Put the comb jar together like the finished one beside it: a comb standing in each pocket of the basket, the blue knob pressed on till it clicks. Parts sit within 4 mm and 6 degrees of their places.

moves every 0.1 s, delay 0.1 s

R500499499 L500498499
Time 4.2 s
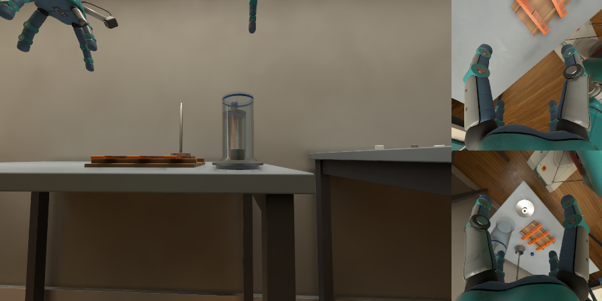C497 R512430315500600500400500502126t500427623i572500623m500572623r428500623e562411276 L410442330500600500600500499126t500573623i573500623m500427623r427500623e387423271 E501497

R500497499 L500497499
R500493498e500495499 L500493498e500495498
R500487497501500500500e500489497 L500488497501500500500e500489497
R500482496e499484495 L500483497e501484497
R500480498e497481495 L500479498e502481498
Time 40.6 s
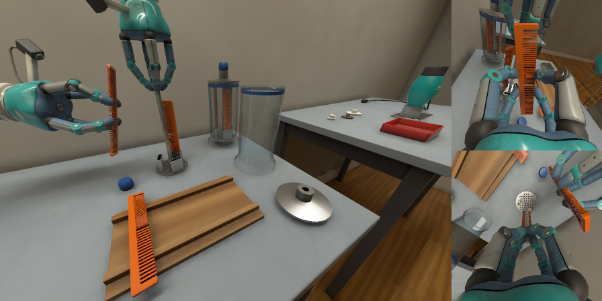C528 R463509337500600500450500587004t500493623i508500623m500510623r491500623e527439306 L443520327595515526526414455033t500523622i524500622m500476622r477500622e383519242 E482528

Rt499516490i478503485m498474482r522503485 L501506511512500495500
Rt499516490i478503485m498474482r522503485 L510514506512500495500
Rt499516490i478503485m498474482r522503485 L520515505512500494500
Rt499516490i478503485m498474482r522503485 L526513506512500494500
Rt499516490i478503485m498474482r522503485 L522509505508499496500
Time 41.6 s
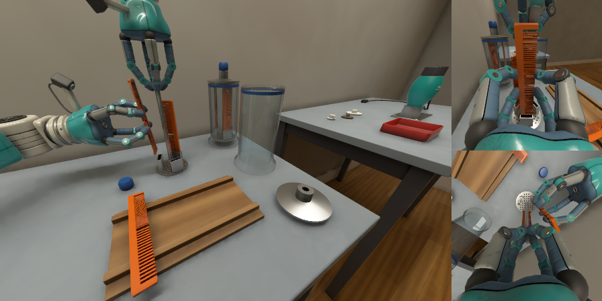C528 R463509337500600500450500587004t500493623i508500623m500510623r491500623e527440306 L453527335596493526514430430033t500523622i524500622m500476622r477500622e400528248 E482528

Rt499516490i478503485m498474482r522503485
Rt499516490i478503485m498474482r522503485
Rt499515490i478503485m498474482r522503485
Rt499515490i478503485m498474482r522503485
Ri478503485m498474482r522503485 L501499499
Ri478503485m498474482r522503485 L504501500499499502500
Ri478503485m498474482r522503485 L506503502498498504500
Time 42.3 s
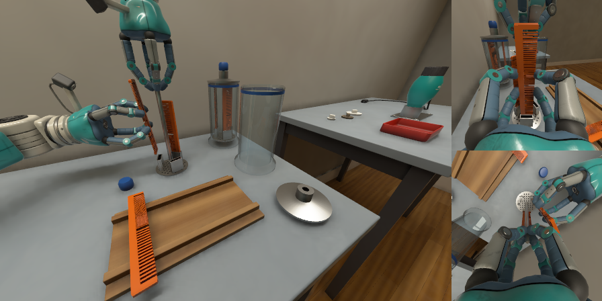C528 R463509337500600500450500587004t500493623i508500623m500510623r491500623e527440306 L454527335596494527515429431033t500523622i524500622m500476622r477500622e400528248 E482528

Rt499515491i478503485m498474482r522503485 L505504502498499504500
Rt499515491i478503485m498474482r522503485 L504503501499500503500
Rt499515491i478503485m498474482r522503485 L503503500500500503500
Ri478503485m498474482r522503485 L502503499500500503500
Ri478503485m498474482r522503485 L501503499
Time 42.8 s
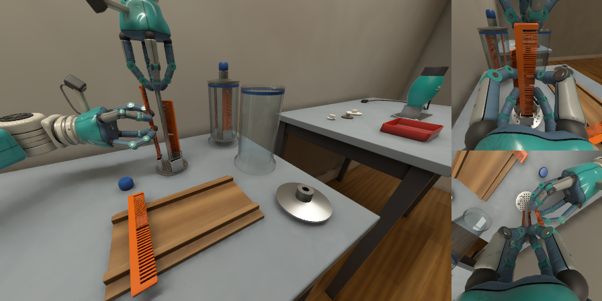C528 R463509337500600500450500587004t500493623i508500623m500510623r491500623e527440306 L456530336596501528520429432033t500523622i524500622m500476622r477500622e399528249 E482528

Ri478503485m498474482r522503485 L501504500
Ri478503485m498474482r522503485 L501504500
Ri478503485m498474482r522503485 L501503499i474501486m501525487r524501488
Ri478503485m498474482r522503485 L500501499i474501486m501525487r524501488
Ri478503485m498474482r522503485 Li474501486m501525487r524501488
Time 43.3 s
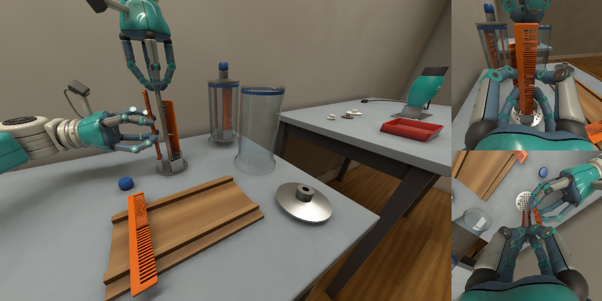C528 R463509337500600500450500587004t500493623i508500623m500510623r491500623e527440306 L456532336596501528520429432033t500523622i524500622m500476622r477500622e400528249 E482528

Ri478503485m498474482r522503485 Li474501486m501525487r525501488
Ri478503485m498474482r522503485 Li474501486m501525487r525501488
Ri478503485m498474482r522503485 Li474501486m501525487r525501488
Ri478503485m498474482r522503485 L500501499i474501486m501525487r525501487
Ri478503485m498474482r522503485 L500504499i474501486m501525487r525501487
Rt499515491i478503485m498474482r522503485 L501507499i474501486m501525487r525501487
Rt499515491i478503485m498474482r522503485 L501509499i474501486m501525487r525501487
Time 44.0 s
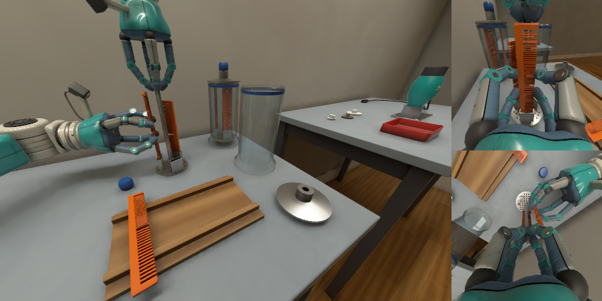C528 R463509337500600500450500587004t500493623i508500623m500510623r491500623e527440306 L456533336596501528520429432033t500523622i524500622m500476622r477500622e400528249 E482528

Rt499515491i478503485m498474482r522503485 L500509500i474501486m501525487r525501487
Rt499515491i478503485m498474482r522503485 L500507500i474501486m501525487r525501487
Rt499515491i478503485m498474482r522503485 L501504500i474501486m501525487r525501487
Rt499515491i478503485m498474482r522503485 L501503499i474501486m501525487r525501487
Rt499515491i478503485m498474482r522503485 Li474501486m502525487r525501487
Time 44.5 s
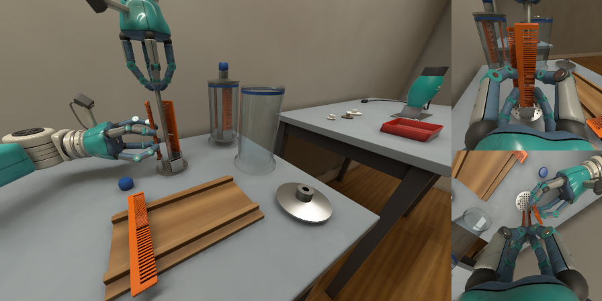C528 R463509337500600500450500587004t500493623i508500623m500510623r491500623e527440306 L456538336596501528520429432033t500523622i524500622m500476622r477500622e402529249 E482528

Rt499515491i478503485m498474482r522503485 Li474501486m502525487r525501487
Rt499515491i478503485m498474482r522503485 Li474501486m502525487r524501487
Rt499515491i478503485m498474482r522503485 Li474501486m502525487r524502487
Rt499515491i478503485m498474482r522503485 Lt500486493i478501489m501521490r520501490
Rt499515491i478503485m498474482r522503485 L500499500t500495498i491501497m501508497r508501497
Rt499515491i478503485m498474482r522503485 L499499499t500501500i501500500m500499500r499500500
Rt499515491i478504485m498474482r523504485 L498499499t500502500i502500500m500498500r499500500
Rt499515491i478504485m498474482r522504485 L498499499t500502500i502500500m500498500r498500500
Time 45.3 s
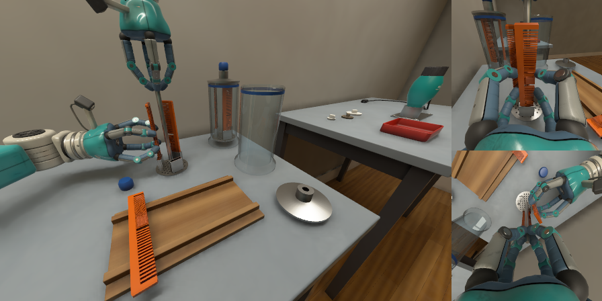C528 R463509337500600500450500587004t500493623i508500623m500510623r491500623e527440306 L456538336596501528520429432037t500525622i526500623m500474622r475500622e402529249 E482528

Rt499515491i478504485m498474482r522504485 L495499498t500503500i503500500m500497500r497500500
Rt499515491i478504485m498474482r522504485 L490498496499500500500t500512500i512500500m500488500r487500500
Rt499515491i478504485m498474482r522504485 L484498494498500501500t500514500i513500500m500486500r485500500
Rt499515491i478504485m498474482r523504485 L480498492496500502500t500509500i509500500m500491500r490500500
R501499499t499515491i478504485m498474482r523504485 L484496487489499505500r496500500
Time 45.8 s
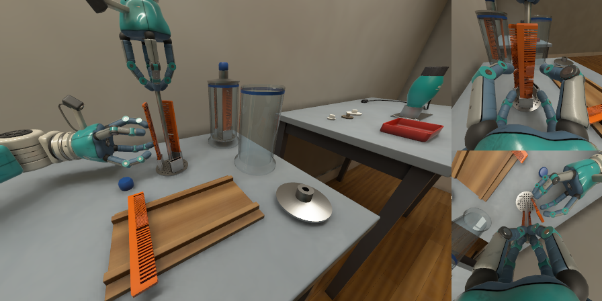C528 R463509337500600500450500587004t500493623i508500623m500510623r491500623e527440306 L450538334596503528521428434062t500538622i537500623m500463623r462500623e399529247 E482528

R501495499t499515491i478504485m498474482r522504485 L492495482482499508500
R501493499500502500500t499515491i478504485m498474482r523504485 L499494480477497510500t500500501
R501492499501506500500t499516490i478504484m498474481r523504484 L504493480475496512500
R501494499501511500500t499516490i478504484m498474481r523504484 L507493480474494512500
R500496499500515500500t499516490i478504484m498474481r523504484 L508494481473492512500
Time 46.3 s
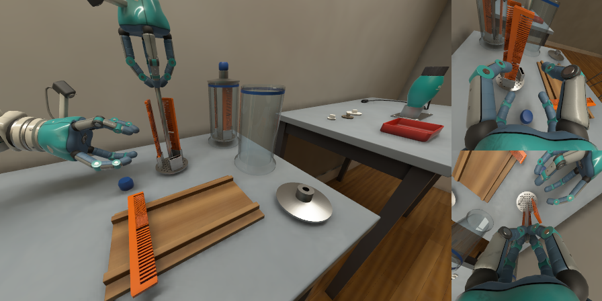C528 R463507337500600500458500591004t500492623i508500623m500510623r491500623e527438305 L448536323590533527540413471065t500539623i539500623m500461623r461500623e382521239 E482528

R500498499500520500500i478504485m498474482r523504485 L508495483473490513500
R500498499500525500500i478504485m498474482r523504485 L508494484474489513500
R500498499500529500500i478504485m498474482r523504485e502504503 L508494484475488513500
R501498499500531500500t499516490i478504484m498474481r523504484 L509495485476486514500
R501498500500534501500t499516490i478504484m498474481r523504484 L509495486477484514500
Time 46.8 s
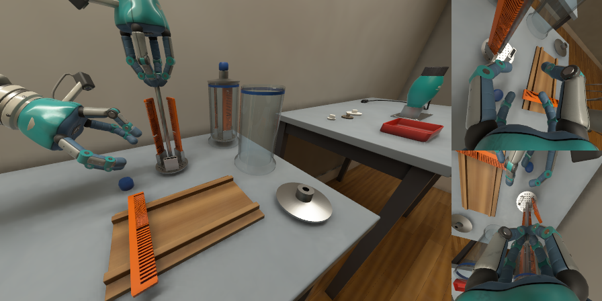C528 R463508337501600500505500600004t500492623i508500623m500510623r491500623e527439306 L452535315572566521562425522065t500539623i539500623m500461623r461500623e373503243 E482528

R500497499500536501500t499516490i478504484m498474481r523503484 L509494485478483514500
R500497498500537500500t499516490i478503484m498474481r523503484 L509495484479482515500
R500498499500537500500t499516490i478503484m498474481r523503484e500501501 L510496485481481516500
R501498500500537500500t499516490i478503485m498474482r523503484 L510496485483480516500
R501499499500537500500t499516490i478503485m498474482r523503484 L511496485484479516500
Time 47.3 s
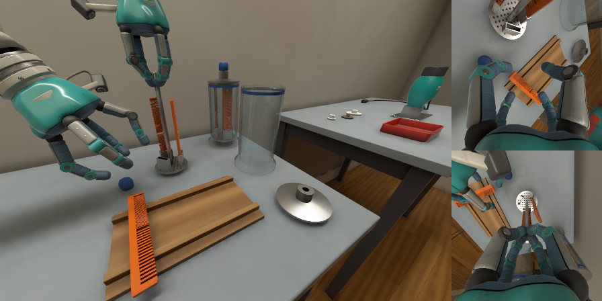C528 R463508337500600500567500574004t500492623i508500623m500510623r491500623e527439305 L456534307544589513563459566065t500539623i539500623m500461623r461500623e377488254 E482528

R500498498500535500500t499516490i478503485m498474481r523503484e500501501 L511496483485478516500
R500498498500533500500t499516490i478503485m498474482r523503484 L511496482487477517500
R501498500500531500500t499516490i478503485m498474482r523503484 L511498482489478517500
R500497499500528500500t499516490i478503485m498474482r523503484 L511499482492480516500
R500498499500523500500t499516490i478503485m497474481r523503484 L510501484494483513500
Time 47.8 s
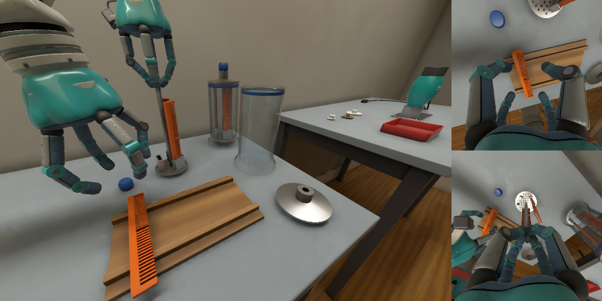C528 R463508337500600500597500523004t500492623i508500623m500510623r491500623e527438305 L461534298511599503538493592065t500539623i539500623m500461623r461500623e389480266 E482528

R500499499500519500500t499516490i478503485m497474482r523503484 L509504487496486511500
R500501499500514500500t499516490i478503485m497474482r523503484 L505507492497492507500
R500502499500509500500t499516490i478503485m497474481r523503484 L502508496499497502500
R500503499t499516490i478503485m497474481r523503484 L500506498
R501503499t499516490i478503485m497474481r523503484 L500503499500500500500
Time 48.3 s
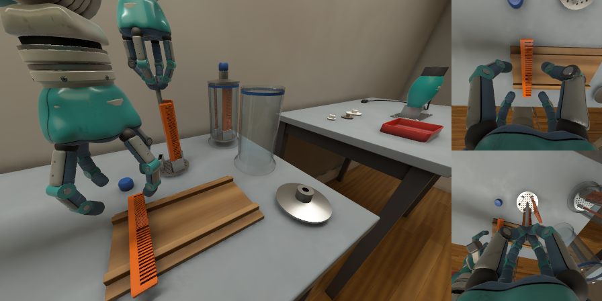C528 R463509337500600499600500500004t500492623i508500623m500510623r491500623e526439305 L463538294500600500525500597065t500539623i539500623m500461623r461500623e395480270 E482528

R501502499t499516490i478503485m497474482r523503484
R500503498t499516490i478503485m497474482r523503484 L501499499
R500503498500500500500t499516490i478503485m497474482r523503484
Rt499515490i478503485m497474481r523503484
Rt499515490i478503485m497474481r523503484
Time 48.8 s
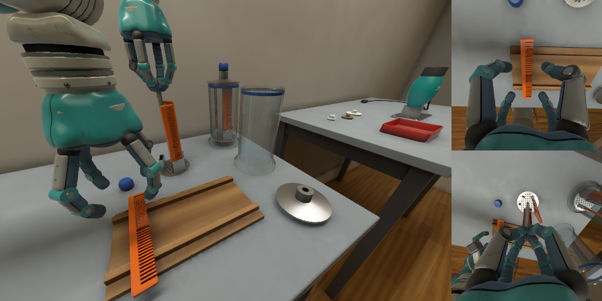C528 R463510337500600500600500500004t500493623i508500623m500510623r491500623e526439305 L463538294500600500525500597065t500539623i539500623m500461623r461500623e395480270 E482528

Rt499515491i478503485m497474482r523503485
Rt499515491i478503485m497474482r523503485 L500499499t500498500i498500501m500502501r503500501
Rt499515491i478503485m497474482r523503485 L501503498t500495499i493500499m500507499r507500499
Rt499515491i478503485m497474482r523503485 L502507497t500498500i498500500m500502500r502500500
Rt499515490i478503485m497474481r523503484 L504512495
Rt499515490i478503485m497474481r523503484 L505515493500499500500
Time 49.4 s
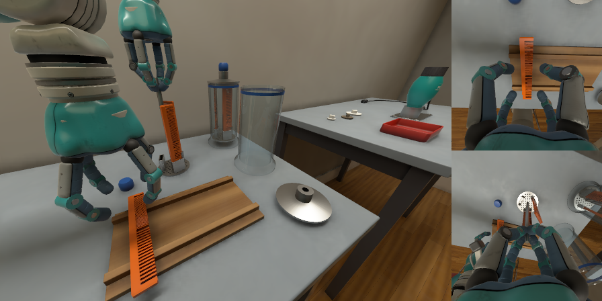C528 R463510337500600500600500500004t500493623i508500623m500510623r491500623e526439305 L464541293500600500525500597059t500536623i536500623m500464623r464500623e395482270 E482528

Rt499515491i478503485m497474482r523503485 L505517492
Rt499515491i478503485m497474482r523503485 L505518492
Rt499515491i478503485m497474482r523503484 L504517493
Rt499515490i478503485m497474481r523503484 L503515495
Rt499515490i478503485m497474481r523503484 L502511497
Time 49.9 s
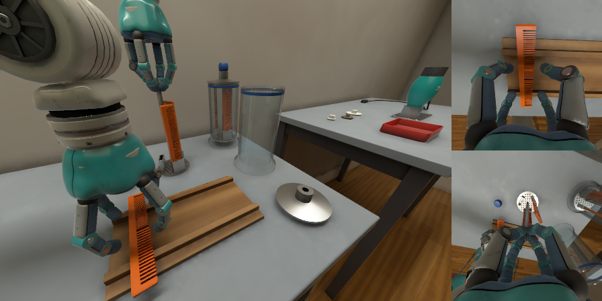C528 R463510337500600500600500500004t500492623i508500623m500510623r491500623e526439305 L466550290500600500525500597060t500537623i537500623m500464623r463500623e397488270 E482528

Rt499515491i478503485m497474482r523503485 L501506499
Rt499515491i478503485m497474482r523503484 L500502500
Rt499515491i478503485m497474482r523503484
Rt499515491i478503485m497474482r523503484
Rt499515491i478503485m497474482r523503485
Rt499515491i478503485m497474482r523503485 Lt500496500i497500500m500503500r503500500
Rt499515491i478503485m497474482r523503484 L500499499t500488500i489500500m500511500r511500500
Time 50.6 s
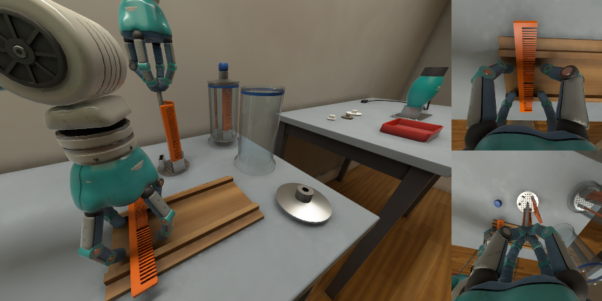C528 R463510337500600500600500500004t500492623i509500623m500510623r491500623e526439305 L466553290500600500525500597060t500537623i537500623m500464623r463500623e397490270 E482528

Rt499515491i478503485m497474482r523503484 L500500500t500488500i488500500m500511500r511500500
Rt499515491i478503485m497474482r523503484 Lt500488500i488500500m500511500r512500500
Rt499515491i478503485m497475482r523503484 Lt500494500i495500500m500505500r505500500
Rt499515491i478503485m497474482r523503484 L500499499t500498500i498500500m500501500r501500500
Rt499515491i478503485m497474482r523503484 Lt500491496i488500495m500511496r510500496
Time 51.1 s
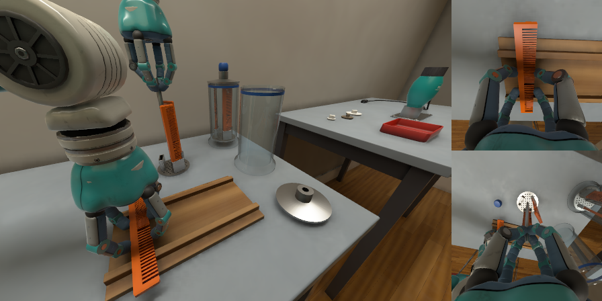C528 R463510337500600500600500500004t500492623i509500623m500510623r491500623e526439305 L466553290500600500525500597037t500524624i526500623m500474623r475500623e397490270 E482528

Rt499515491i478503485m497474482r523503484 Lt500484492i477500489m500522490r521500490
Rt499515491i478503485m497475482r523503485 Lt500478488i470500483m500529484r528500484
Rt499515491i478503485m497475482r523503485 Lt500480489i471500485m500527485r526500486
Rt499515491i478503485m497474482r523503484 Li472500485
Rt499515491i478503485m497475482r523503484 Lm500526486
Rt499515491i478503485m497475482r523503484 L500498499
Rt499515491i478503485m497475482r523503484 L500493499500500499500
Rt499515491i478503485m497475482r523503484 L499486501500502498500
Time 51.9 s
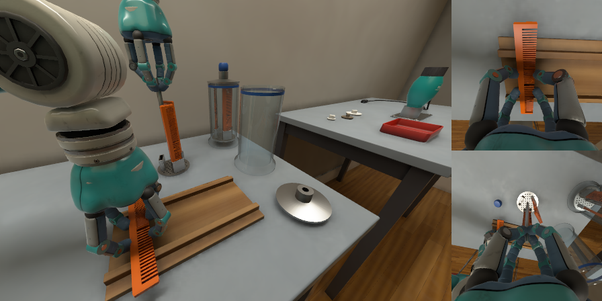C528 R463510337500600500600500500004t500492623i509500623m500510623r491500623e526439305 L466553289500600500525500597033t500522623i524500622m500476622r477500622e397490270 E482528

Rt499515491i478503485m497475482r523503484 L497481505502507494500
Rt499515491i478503485m497475482r523503484 L494478509504513489500
Rt499515491i478503485m497475482r523503484 L490479513507518485500
Rt499515491i478503485m497475482r523503484 L488481517509521483500
Rt499515491i478503485m497475482r523503484 L487483518511522482500
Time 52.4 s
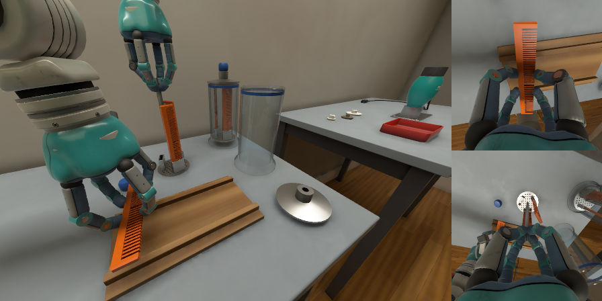C528 R463510337500600500600500500004t500492623i509500623m500510623r491500623e526439305 L463543295519598505544487589033t500522623i524500622m500476622r477500622e385486262 E482528

Rt499515491i478503485m497475482r523503485 L487486518514522481500
Rt499515491i478503485m497475482r523503485 L488488517516522482500
Rt499515491i478503485m497475482r523503484 L488489517517522483500
Rt499515491i478503485m497475482r523503484 L488489517519521483500
Rt499515491i478503485m497475482r523503484 L489490517520519483500
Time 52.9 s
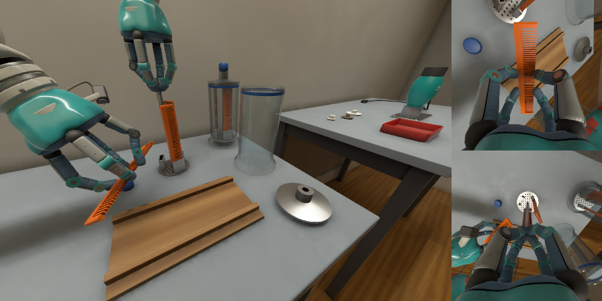C528 R463510337500600500600500500004t500492623i508500623m500510623r491500623e526439305 L457536305554583515564448557033t500522623i524500622m500476622r477500622e373492248 E482528

Rt499515491i478503485m497475482r523503484 L489491516522518484500
Rt499515490i478503485m497475482r523503484 L489492516523517484500
Rt499515490i478503485m497475482r523503484 L489492517524515484500
Rt499515491i478503485m497475482r523503484 L489492517526513485500
Rt499515491i478503485m497475482r523503484 L490492518527512486500
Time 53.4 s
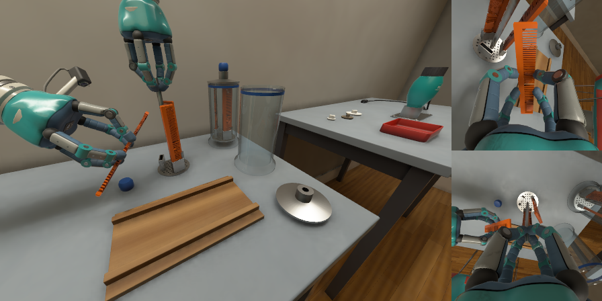C528 R463510337500600500600500500004t500493623i508500623m500510623r491500623e526439305 L452531314582554522553416509033t500522623i524500622m500476622r477500622e373507239 E482528

Rt499515491i478503485m497475482r523503484 L491492519528510486500m501526486r525500487
Rt499515491i478503485m497475482r523503485 L492492520528508485500m501526486
Rt499515491i478503485m497475482r523503485 L492492521528507486500m501526486
Rt499515491i478503485m497475482r523503484 L495492524528504487500m502526486
Rt499515491i478503485m497475482r523503484 L500493525527502488500m502526486
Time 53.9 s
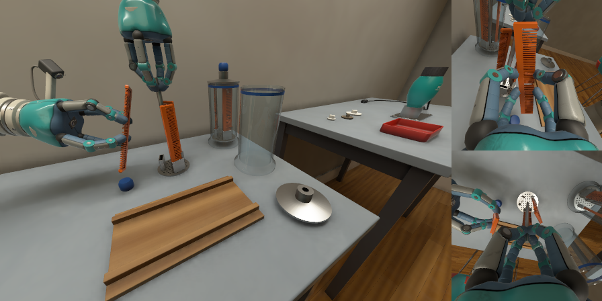C528 R463510337500600500600500500004t500492623i508500623m500510623r491500623e526439305 L448527324595520526529412462033t500522623i524500622m500476622r477500622e382520240 E482528

Rt499515491i478503485m497475482r523503484 L507497521523501490500m502526486
Rt499515491i478503485m497475482r523503484 L512500516518500492500m502526486
Rt499515491i478503485m497475482r523503484 L513501510511500495500m502526486
Rt499515491i478503485m497475482r523503484 L511502505505500498500m502526486
Rt499515491i478503485m497475482r523503484 L508501502m502526486
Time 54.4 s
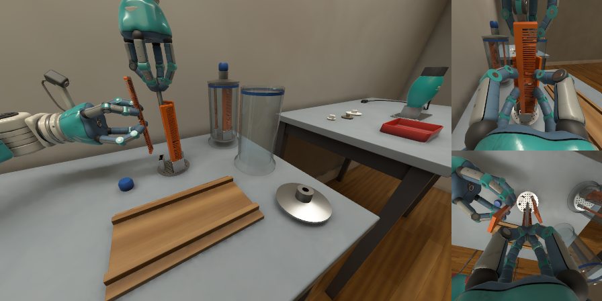C528 R463510337500600500600500500004t500492623i509500623m500510623r491500623e526438305 L452526334596493526514429431033t500522623i524500622m500476622r477500622e397527248 E482528

Rt499515491i478503485m497475482r523503484 L504500500m502526486
Rt499515491i478503485m497475482r523503484 L502499499m502526486r524500488
Rt499515491i478503485m497475482r523503484 Lm502526486
Rt499515491i478503485m497475482r523503484 Lm502526486
Rt499515491i478503485m497475482r523503484 L500499500m502526486
Rt499515491i478503485m497475482r523503484 Lm502526486
Rt499515491i478503485m497475482r523503484 Lm502526486
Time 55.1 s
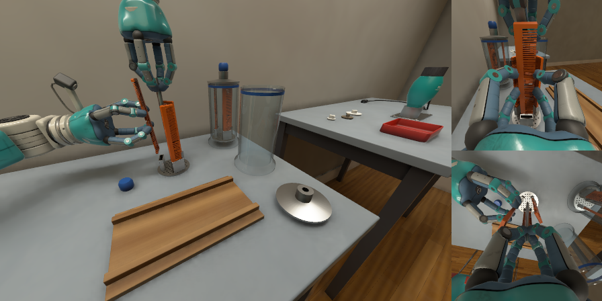C528 R463510337500600500600500500004t500492623i509500623m500510623r491500623e526439305 L454527335596493526513429430033t500522623i524500622m500476622r477500622e399528249 E482528

Rt499515491i478503485m497475482r523503484 L501499499m502526486
Rt499515491i478503485m497475482r523503484 L503502499500499501500m502526486
Rt499515491i478503485m497475482r523503484 L505505500501499503500m502526486
Rt499515491i478503485m497475482r523503484 L505505500501499504500m502526486
Rt499515491i478503485m497475482r523503484 L504503501500500504500m503526486
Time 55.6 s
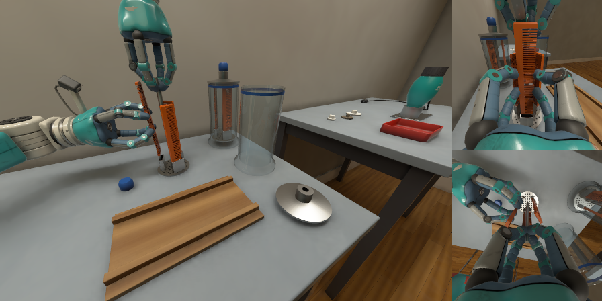C528 R463510337500600500600500500004t500492623i509500623m500510623r491500623e526439305 L456529335596496527517431430033t500522623i524500622m500476622r477500622e399528248 E482528

Rt499515491i478503485m497475482r523503484 L502503500499500503500m503526486
Rt499515491i478503485m497475482r523503484 L502502500499500502500m503526486
Rt499515491i478503485m497475482r523503484 L501503499m503526486
Rt499515491i478503485m497475482r523503484 L500504500500500501500m503526486
Rt499515491i478503485m497475482r523503484 L500506500m503526486
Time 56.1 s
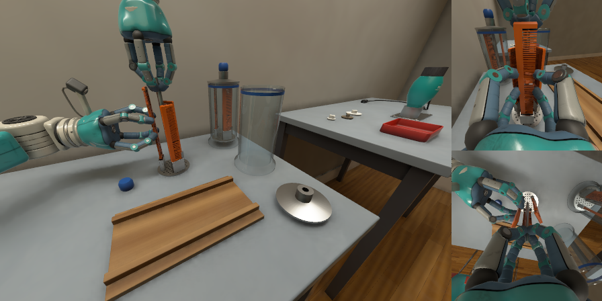C528 R463510337500600500600500500004t500492623i509500623m500510623r491500623e526439305 L456531336596500527519430431033t500522623i524500622m500476622r477500622e399528249 E482528

Rt499515491i478503485m497475482r523503484 L501507499m503526486
Rt499515491i478503485m497475482r523503484 L501509499m503526486
Rt499515491i478503485m497475482r523503484 L500510499m503526486
Rt499515491i478503485m497475482r523503484 L500509500m503526486
Rt499515491i478503485m497475482r523503484 L500507500m503526486
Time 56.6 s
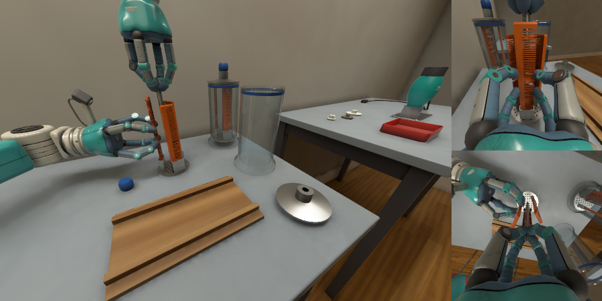C528 R463510337500600500600500500004t500492623i509500623m500510623r491500623e526439305 L456536335596500527519430431033t500522623i524500622m500476622r477500622e401528249 E482528

Rt499515491i478503485m497475482r523503484 L500505500m503526486
Rt499515491i478503485m497475482r523503484 L500503499m503526486
Rt499515491i478503485m497475482r523503484 L500501499m503526486
Rt499515491i478503485m497475482r523503484 Lm503526486
Rt499515491i478503485m497475482r523503484 Lm503526486
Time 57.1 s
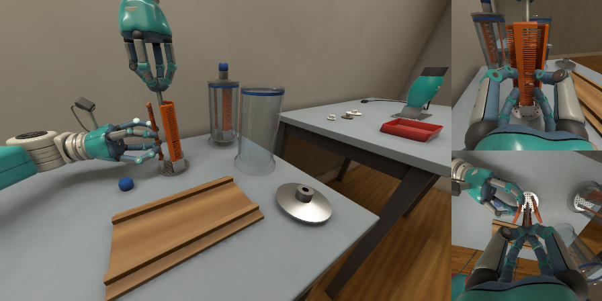C528 R463510337500600500600500500004t500492623i509500623m500510623r491500623e526439305 L456539336596500527519430431033t500522623i524500622m500476622r477500622e402529249 E482528

Rt499515491i478503485m497475482r523503484 Lm503526486
Rt499515491i478503485m497475482r523503484 Lt500484492i477500488m502522489r520500491
Rt499515491i478503485m497475482r523503484 Lt500494498i491500497m501509497r508500498
Rt499515491i478503485m497475482r523503484 L499499499t500501500i501500500m500499500r499500500
Rt499515491i478503485m497475482r523503484 Lt500502500i502500500m500498500r499500500
Rt499515491i478503485m497475482r523503484 L498499499t500502500i502500500m500498500r498500500
Rt499515490i478503484m497475482r523503484 L494498498t500503500i503500500m500497500r497500500
Rt499516490i478503484m497475482r523503484 L489498496t500512500i512500500m500488500r488500500
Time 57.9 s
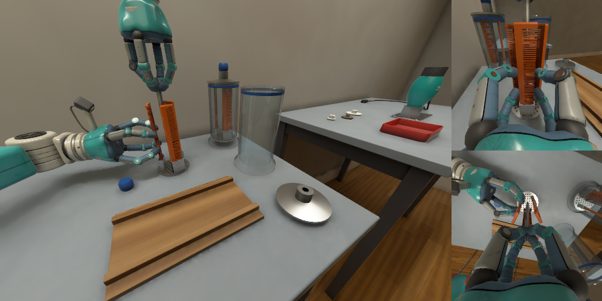C528 R463510337500600500600500500004t500492623i509500623m500510623r491500623e526439305 L456539335596500527519430431040t500526623i527500623m500473623r474500623e402529249 E482528

Rt499516491i478503485m497475483r523503485 L480496494500500502500t500515499i515500500m500486500r484500500
Rt499515491i478503485m497475482r523503484 L473493492499500505500t500510500i509500500m500491500r490500500
Rt499515491i478503485m497475482r523503484 L469483491497500512500i503500500
Rt499515490i478503485m497475482r523503484 L469473490494500519500
Rt499515490i478503485m497475482r523503484 L470465491493500525500
